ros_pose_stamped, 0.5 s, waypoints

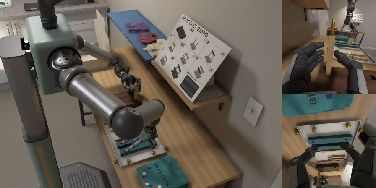R 374 -309 116, 0 27 -96, -100 1 1, 60, tips 0 -40 145, 23 102 130, 0 38 146, -23 103 129. L 506 120 120, 13 -99 0, -99 -13 0, 26, tips 0 22 145, 23 -21 146, 0 -21 146, -23 -21 146. Base. Camera -17 -1105 1113, 33 72 -61, 92 -39 3
right_pose: {position: {x: 0.3736, y: -0.3086, z: 0.1158}, orientation: {x: -0.697, y: 0.704, z: 0.099, w: 0.096}}
right_gripper: {position: 0.0602}
right_thumb: {thumb_x: 0.0000, thumb_y: -0.0400, thumb_z: 0.1447}
right_index: {index_x: 0.0230, index_y: 0.1015, index_z: 0.1302}
right_middle: {middle_x: 0.0000, middle_y: 0.0379, middle_z: 0.1464}
right_ring: {ring_x: -0.0230, ring_y: 0.1026, ring_z: 0.1291}
left_pose: {position: {x: 0.5059, y: 0.1203, z: 0.1202}, orientation: {x: 0.530, y: -0.467, z: 0.533, w: 0.466}}
left_gripper: {position: 0.0255}
left_thumb: {thumb_x: 0.0000, thumb_y: 0.0223, thumb_z: 0.1446}
left_index: {index_x: 0.0230, index_y: -0.0214, index_z: 0.1464}
left_middle: {middle_x: 0.0000, middle_y: -0.0209, middle_z: 0.1462}
left_ring: {ring_x: -0.0230, ring_y: -0.0208, ring_z: 0.1462}
base: {forward: 0.0000, left: 0.0000, turn_left: 0.000}

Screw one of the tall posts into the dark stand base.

right_pose: {position: {x: 0.3738, y: -0.3087, z: 0.1157}, orientation: {x: -0.696, y: 0.704, z: 0.099, w: 0.096}}
right_gripper: {position: 0.0605}
right_thumb: {thumb_x: 0.0000, thumb_y: -0.0396, thumb_z: 0.1453}
right_index: {index_x: 0.0230, index_y: 0.1029, index_z: 0.1288}
right_middle: {middle_x: 0.0000, middle_y: 0.0383, middle_z: 0.1465}
right_ring: {ring_x: -0.0230, ring_y: 0.1025, ring_z: 0.1292}
left_pose: {position: {x: 0.5063, y: 0.1203, z: 0.1786}, orientation: {x: 0.530, y: -0.467, z: 0.533, w: 0.466}}
left_gripper: {position: 0.0258}
left_thumb: {thumb_x: 0.0000, thumb_y: 0.0221, thumb_z: 0.1449}
left_index: {index_x: 0.0230, index_y: -0.0218, index_z: 0.1463}
left_middle: {middle_x: 0.0000, middle_y: -0.0213, middle_z: 0.1461}
left_ring: {ring_x: -0.0230, ring_y: -0.0211, ring_z: 0.1460}
